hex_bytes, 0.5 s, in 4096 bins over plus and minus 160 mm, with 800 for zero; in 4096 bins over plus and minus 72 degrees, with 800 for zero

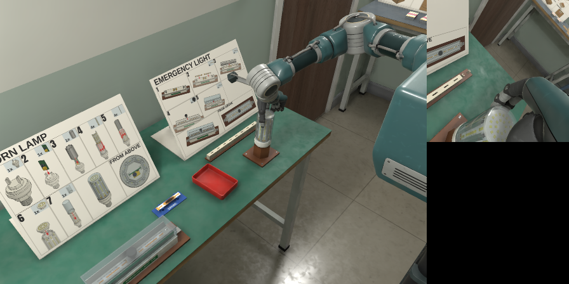R 170 708 940, -1 100 0, 48 1 88, 49, tips 9 12 124, 25 75 125, 7 77 125, -10 43 56, -22 42 51. Base. Camera 874, 0 66 76, 100 0 0

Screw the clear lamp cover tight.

8087F67F38048047596C874E6DD81C81A89E80E80F8AE81E800800800800800800800800800
